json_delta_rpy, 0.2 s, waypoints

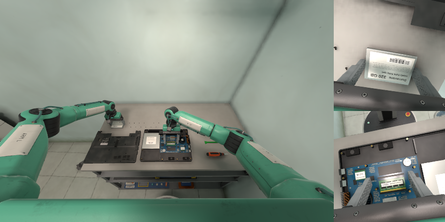R 511 -30 69, -45 0 -89, 0 100 0, 76. L 701 410 18, 0 0 -100, -1 100 0, 99. Base. Head 0 46. Camera 138 2 759, 69 0 -72, 0 -100 0

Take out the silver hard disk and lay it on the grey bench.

{"right": {"position": {"x": 0.6, "y": 0.3, "z": -0.2}, "rotation": {"roll": 0.0, "pitch": 0.2, "yaw": 0.2}}, "left": {"position": {"x": -0.6, "y": -1.1, "z": -1.6}, "rotation": {"roll": -0.1, "pitch": 0.1, "yaw": 0.0}, "grip": 1.00}, "base": {"forward": -0.1, "left": -0.2, "turn_left": 0.0}}
